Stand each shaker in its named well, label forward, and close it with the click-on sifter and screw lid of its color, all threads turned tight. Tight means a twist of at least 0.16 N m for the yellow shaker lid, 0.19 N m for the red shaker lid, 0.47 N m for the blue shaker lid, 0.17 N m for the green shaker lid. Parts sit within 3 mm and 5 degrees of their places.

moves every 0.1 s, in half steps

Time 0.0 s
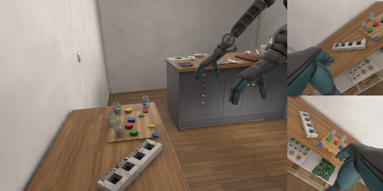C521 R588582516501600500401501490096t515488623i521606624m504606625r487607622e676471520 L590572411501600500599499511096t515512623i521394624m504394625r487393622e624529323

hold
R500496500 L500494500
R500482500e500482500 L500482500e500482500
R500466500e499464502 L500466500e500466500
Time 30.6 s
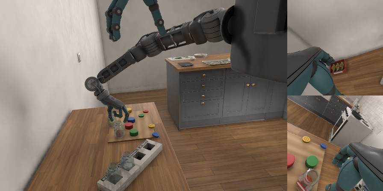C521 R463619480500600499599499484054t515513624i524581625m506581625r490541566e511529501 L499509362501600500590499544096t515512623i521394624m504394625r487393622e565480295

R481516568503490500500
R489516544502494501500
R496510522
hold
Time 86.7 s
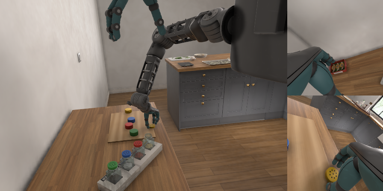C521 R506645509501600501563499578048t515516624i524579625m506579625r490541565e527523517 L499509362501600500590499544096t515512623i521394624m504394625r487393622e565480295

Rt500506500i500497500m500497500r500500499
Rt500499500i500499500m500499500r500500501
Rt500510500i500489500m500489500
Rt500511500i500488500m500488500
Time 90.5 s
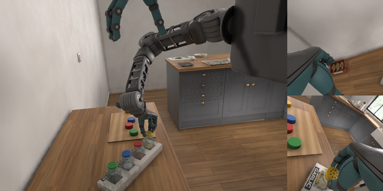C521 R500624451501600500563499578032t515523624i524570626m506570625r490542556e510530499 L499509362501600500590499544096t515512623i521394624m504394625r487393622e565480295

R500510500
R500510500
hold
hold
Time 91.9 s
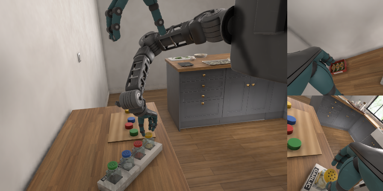C521 R500622450501600500563499578042t515518625i524575626m507575625r490541561e510529500 L499509362501600500590499544096t515512623i521394624m504394625r487393622e565480295

Rt500507500i500493500m500494500r500499506
Rt500513500i500487500m500488500
Rt500513500i500487500m500488500
Rt500507500i500494500m500495500
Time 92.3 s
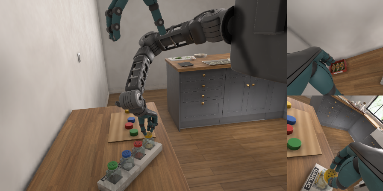C521 R500622450501600500563499578019t515530625i524563626m507564625r490540566e510529500 L499509362501600500590499544096t515512623i521394624m504394625r487393622e565480295

Rt500504500i500496500m500495500
Rt500502499i499497499m500498499
Rt501511497i499492498m499493498r500500498
Rt500505499i499497499m500498499r500501500
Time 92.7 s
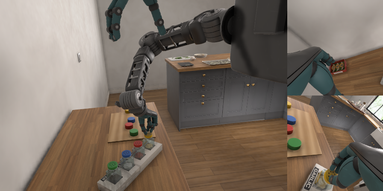C521 R500622450501600500563499578007t516536623i523557624m506559624r490540565e510529500 L499509362501600500590499544096t515512623i521394624m504394625r487393622e565480295

Rt501511497i499495499m500495499r500501498
Rt499495501i501503501m500502501r500500501
Ri501504501
R500502500t499493502i501504501
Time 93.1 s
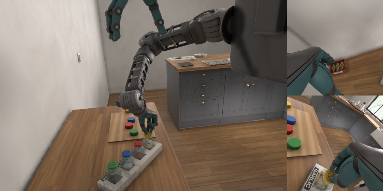C521 R500622450501600500563499578010t515535623i524559625m506560625r490540566e510529500 L499509362501600500590499544096t515512623i521394624m504394625r487393622e565480295

hold
hold
R500502500
R500504500
R501504498
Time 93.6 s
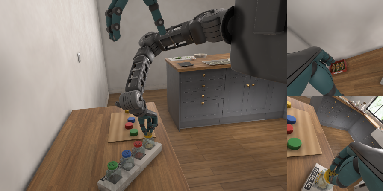C521 R500622450501600500563499578012t515533624i524560625m506560625r490540566e510530499 L499509362501600500590499544096t515512623i521394624m504394625r487393622e565480295

R503508500
R503514500
R504520501
R506526499
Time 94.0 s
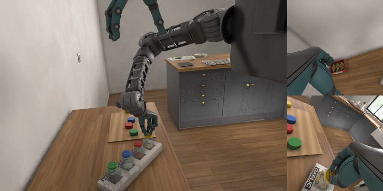C521 R500623451501600500563499578012t515533624i524560625m506560624r490540566e510530499 L499509362501600500590500544096t515512623i521394624m504394625r487393622e565480295

R506530499
R508534499i500501501
Rm501500502
R508534499498500499500t501503500i499500500m500500501
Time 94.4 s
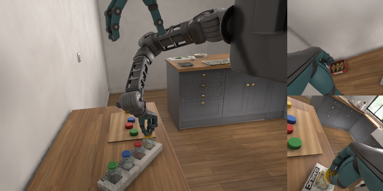C521 R500623451500600501563499578012t515533624i524560625m506560625r490540566e510530499 L499509362500600500590500544096t515512623i521394624m504394625r487393622e565480295

Rt501507498i500498499m500498499r500500498
Rt501511497i499496499m500497499r500500497
R508528499
R503498502t502514496i499493499m500496499r500500497
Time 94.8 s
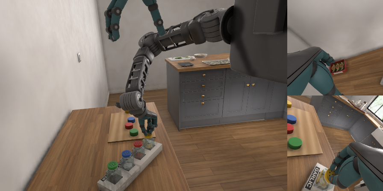C521 R500623451500600500563500578007t515537623i523560624m506557624r490540563e510530499 L499509362501600500590500544096t515512623i521394624m504394625r487393622e565480295

R497466508i499494499
R484454531499496502500t500497501i500504501m500505501r500500499
R478466563499494502500t499477504i501514502m500520502r500500503
R475488586500492500500t499468504i502527501m500526502r500500504
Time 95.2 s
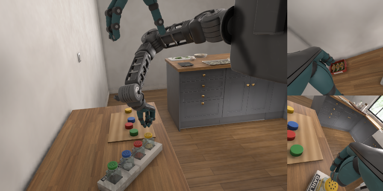C521 R498616458500600500561500579007t516539622i523560625m506562624r490540562e514525506 L499509362501600500590499544096t515512623i521394624m504394625r487393622e565480295

R472498601500490500500t499469502i501523501m500521501r500500504
R469504609500488500500t500481500i500516500m500513500
R469508612500486500500
R468514610500484500500m500503500
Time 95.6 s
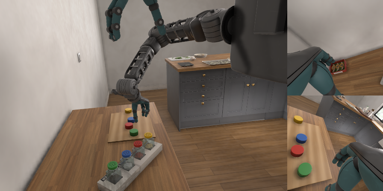C521 R491617480500600499554501584060t515509624i524584626m506584625r490540566e524520515 L499509362501600500590499544096t515512623i521394624m504394625r487393622e565480295

R468516610503484500500
R469516609502484501500
R469516609500484500500
R470518610500484500500
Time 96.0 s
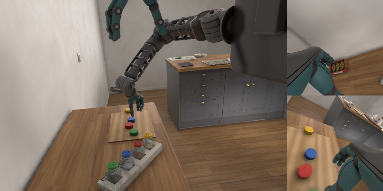C521 R484620504501600499543500590062t515508624i524585626m506585625r490540566e530516520 L499509362501600500590499544096t515512623i521394624m504394625r487393622e565480295

R469520609502482501500
R470522607502482501500
R468524606500484500500
R470524607500484500500
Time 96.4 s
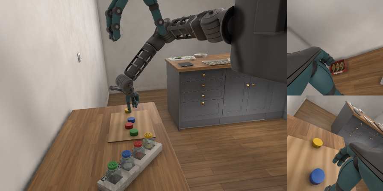C521 R478625528501600499531500595062t515508624i524585626m506585625r490540566e532516521 L499509362501600500590499544096t515512623i521394624m504394625r487393622e565480295

R470526607502486501500
R468528606502486501500
R469530602500486503500
R472530594500488503500e470528480
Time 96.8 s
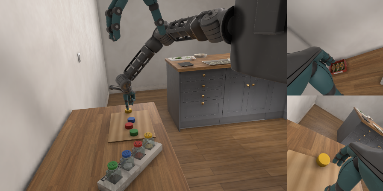C521 R471631551501600500521500598062t515508624i524585626m506585625r490540566e530519519 L499509362501600500590499544096t515512623i521394624m504394625r487393622e565480295

R476530579500492500500
R478526553500494500500
R489526534502496501500
R495516516
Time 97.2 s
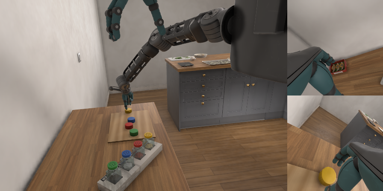C521 R467636565501600500516500599062t515508624i524585626m506585625r490540566e524526514 L499509362501600500590499544096t515512623i521394624m504394625r487393622e565480295

hold
hold
hold
R503518500t500504500i500497500m500496500
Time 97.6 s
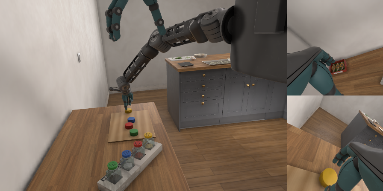C521 R467637565501600500516500599062t515508624i524585626m506585625r490540566e523527513 L499509362501600500590499544096t515512623i521394624m504394625r487393622e565480295

R503534500
R503536500t500501500i500501500m500499500
R500526500t500508499i500498499m500497499r500500499
R500514500t500501500i500500499m500499500r500500501
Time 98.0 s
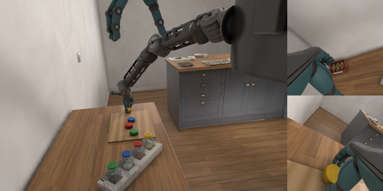C521 R467644565501600500516500599053t515514624i524582625m506581625r490540566e521533510 L499509362501600500590499544096t515512623i521394624m504394625r487393622e565480295

Rt500507500i500496500m500496500r500500499
Rt500498500i500499500m500501500r500500501
Rt500505500i500494500m500495500
Rt500510500i500488500m500489500
Rt500503500i500499500m500499500
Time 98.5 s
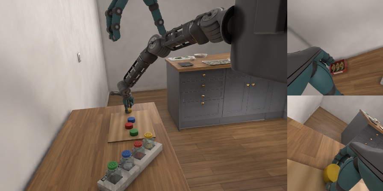C521 R467644565501600500516500599043t515518624i524576625m506576625r490540566e521533509 L499509362501600500590499544096t515512623i521394624m504394625r487393622e565480295

Rt501512498i499495499m500496498r500500498
Rt502526493i499490497m500491496r500500497
Rt503532490i498484497m500485495
Ri499484497r500500497
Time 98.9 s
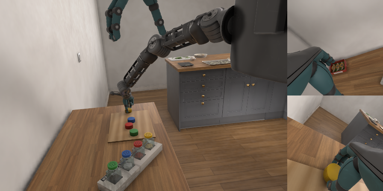C521 R467644565501600500516500599039t515521624i524576625m506575624r490540564e521533509 L499509362501600500590499544096t515512623i521394624m504394625r487393622e565480295

Rt503531490i498481496m499483495r500500497
hold
Rr500500497
Rt502532490
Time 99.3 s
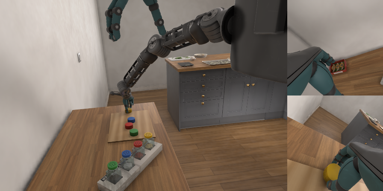C521 R467644565501600500516500599039t516521624i524575625m505574624r490540561e521533509 L499509362501600500590499544096t515512623i521394624m504394625r487393622e565480295

R501496498i498483496r500501497
R502476494
R504454485500498500500
R512442457500494500500r500501498
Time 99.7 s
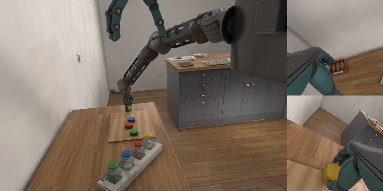C521 R468639563501600500515500599039t515521624i524575625m505574624r490541558e523527513 L499509362501600500590499544096t515512623i521394624m504394625r487393622e565480295

R523442422500490500500
R529450397500488500500
R532460390498486499500m501485496r500501499
R533466385498484499500
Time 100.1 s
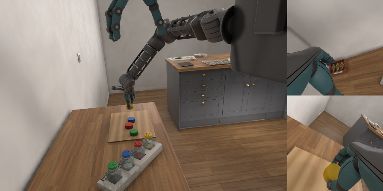C521 R473628544501600501506499600039t515521624i524575625m505574625r490542556e534515522 L499509362501600500590499544096t515512623i521394624m504394625r487393622e565480295

R533470385500484500500
R534476383498484499500
R536480382498484499500
R536482382498482499500
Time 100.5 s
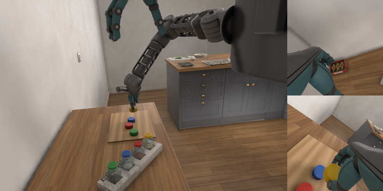C521 R481622518500600501494499600039t515521624i524575625m506575625r490543556e538511524 L499509362501600500590499544096t515512623i521394624m504394625r487393622e565480295

R534482383498482499500
R533484382500484500500
R533486382500484500500
R534490381498484499500
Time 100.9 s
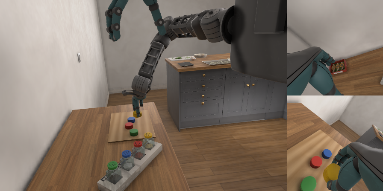C521 R488619493500600501481499598039t515521624i524575625m506575625r490543556e535514523 L499509362501600500590499544096t515512623i521394624m504394625r487393622e565480295

R534492383498484499500
R534494383500484500500e446534465
R534494383500486500500
R530498390500488500500
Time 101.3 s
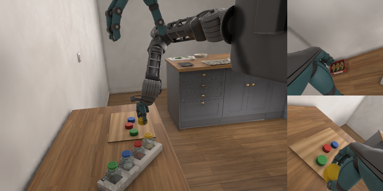C521 R496617467500600501470499595039t515521624i524575625m506575625r490543556e524521515 L499509362501600500590499544096t515512623i521394624m504394625r487393622e565480295

R529506404500490497500
R521510428
R512514454500496500500
R506510479
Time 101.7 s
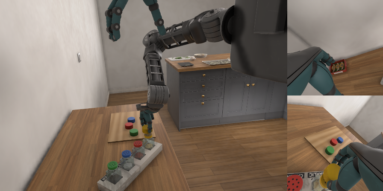C521 R500619451501600501465499594039t515521624i524575625m506575625r490543556e515529505 L499509362501600500590499544096t515512623i521394624m504394625r487393622e565480295

R502504494
hold
hold
hold
R501502498
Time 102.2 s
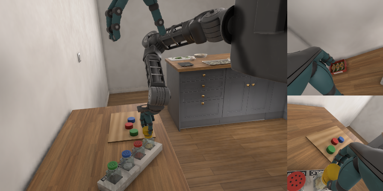C521 R501620451501600501464500593039t515521624i524575625m506575625r490543556e514529504 L499509362501600500590499544096t515512623i521394624m504394625r487393622e565480295

R502506497
R502510497t504532489i498482496
R501510498
R500510500
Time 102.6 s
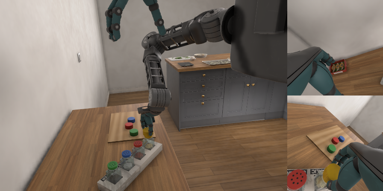C521 R501621450501600501464500593039t516521624i525575625m506575625r490543556e514530503 L499509362501600500590499544096t515512623i521394624m504394625r487393622e565480295

R500512500
R500512500
R500510500
R500510500
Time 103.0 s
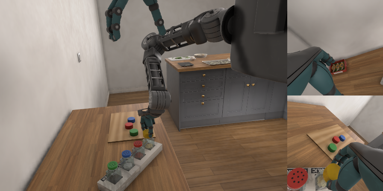C521 R501624450501600501464499593039t516521624i525575625m506575625r490543556e513531503 L499509362501600500590499544096t515512623i521394624m504394625r487393622e565480295

R500510500
R498510499
R498510499
R500506500
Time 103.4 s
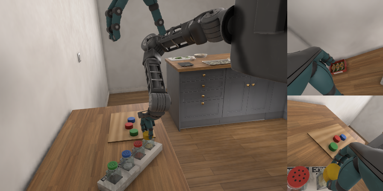C521 R501626450501600501464499593038t516521624i525575625m506575625r490543556e513532502 L499509362501600500590499544096t515512623i521394624m504394625r487393622e565480295

R500500500
hold
hold
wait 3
R499502502500538500500
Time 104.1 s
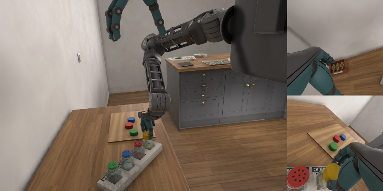C521 R501626450501600501464499593039t516521624i525575625m506575625r490543556e513532502 L499509362501600500590499544096t515512623i521394624m504394625r487393622e565480295

R499504502500580500500
R498504499500604500500
R500502500498614499500
R499502502498618499500
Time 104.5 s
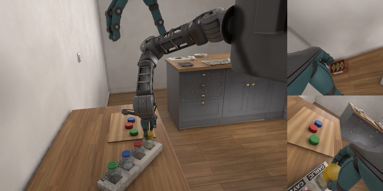C521 R500626450500600500533500594039t515521624i525575625m506575625r490543556e512535499 L499509362501600500590499544096t515512623i521394624m504394625r487393622e565480295

R499504502500618500500
R500504500500618500500e511488518
R502502501498618499500
R500504503498618499500
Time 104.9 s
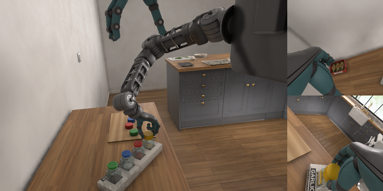C521 R500626450500600501594499534039t516521624i525575625m506575625r490543556e514533503 L499509362501600500590500544096t515512623i521394624m504394625r487393622e565480295

R500504503500618500500
R502504501500618500500
R502504501499618502500
R502504501499618502500
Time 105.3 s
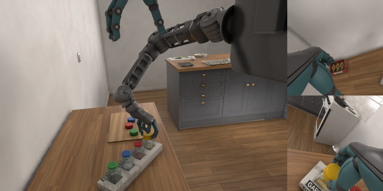C521 R500626450501600501586500449039t516521624i525575625m506575625r490543556e523526513 L499509362501600500590499544096t515512623i521394624m504394625r487393622e565480295

R502504501497616500500
R502502501497608500500
R503502500499594502500
R503502500499556502500
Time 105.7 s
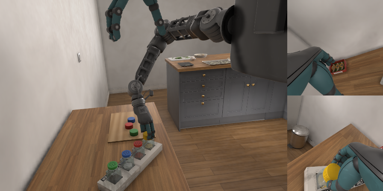C521 R500626451501600501524501403039t516521624i525575625m506575625r490543556e532516521 L499509362501600500590499544096t515512623i521394624m504394625r487393622e565480295

R503502500499520502500t502525493i497486497m500488497
Rt501509498i499495499m500496499
Rt500499500i500501500m500501500
Rt500497500i501503500m500503500
